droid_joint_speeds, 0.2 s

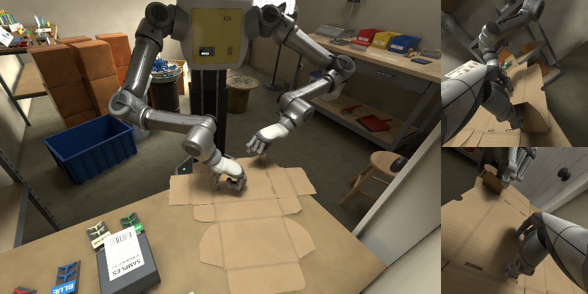R joints 41 30 -50 95 62 -60 -25, 629 -42 16, 7 -1 -100, 21 98 1, 44, tips 12 10 131, 16 93 133, 6 47 80, -11 44 71. L joints 39 57 -65 121 66 -28 -9, 523 89 66, 8 -29 -95, -27 91 -31, 24, tips 15 -23 122, 17 -81 123, 6 -47 80, -11 -43 72. Torso joints 785. Base. Camera 1121 -199 618, -76 18 -63, 20 98 3

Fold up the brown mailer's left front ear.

[0.00, 0.00, 0.00, 0.00, 0.00, 0.00, 0.00, 0.59, 0.000, 0.000, 0.000, 0.000, 0.000, 0.000, 0.000, 0.000, 0.000, 0.000, 0.000, 0.000, -0.12, -0.32, -0.03, -0.18, -0.35, -0.05, 0.12, 0.76, 0.000, 0.008, -0.001, 0.000, 0.000, 0.000, 0.000, 0.000, 0.000, 0.000, 0.000, 0.000, 0.000, 0.000, 0.000, 0.00]
